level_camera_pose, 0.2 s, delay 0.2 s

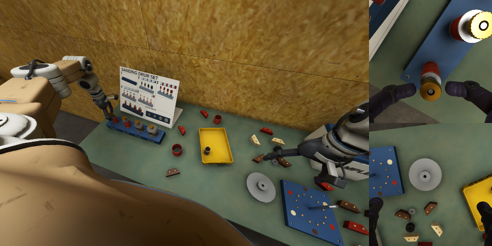R 339 394 129, 0 100 0, -88 0 47, 126, tips 0 -74 146, 0 74 147. L -438 555 498, 0 100 0, 31 0 -95, 35, tips 0 26 130, 0 -25 130. Base. Head 28 51. Camera 656, 0 78 62, 100 0 0
R585599282500600500412500547126t500500500i500500500 L391639374500600500531500405035t500500500i500500500 B500500500 E500500

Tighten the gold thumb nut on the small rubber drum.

L391639375500600500592500461025t500495500i500505500
